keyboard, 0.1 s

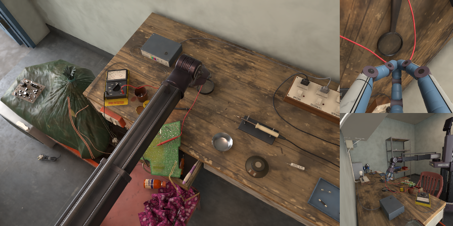R 42 943 648, 20 89 41, 45 -46 77, 0, tips 0 -5 148, 5 4 148, -6 4 148. Camera 1059, -9 88 46, 100 10 0

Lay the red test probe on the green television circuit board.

> d8 r1 s4 e1 z2
